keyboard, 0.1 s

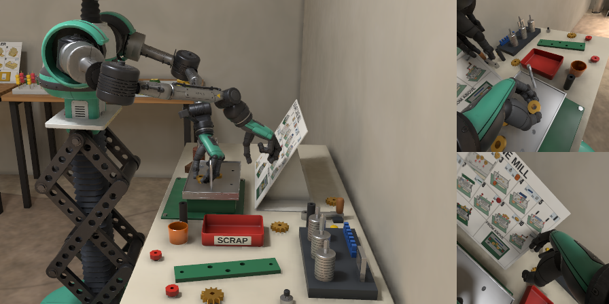R 97 517 1438, 0 100 1, 98 0 17, 50, tips 15 14 124, 24 79 125, 6 79 125, -10 40 66, -22 39 60. L -84 591 1472, -35 91 -23, -78 -15 60, 19, tips 16 -28 124, 24 -62 125, 6 -62 125, -10 -43 56, -22 -42 51. Base. Camera 692, 0 33 95, 100 0 0

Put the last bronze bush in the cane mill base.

R> x1 L> f1 x15
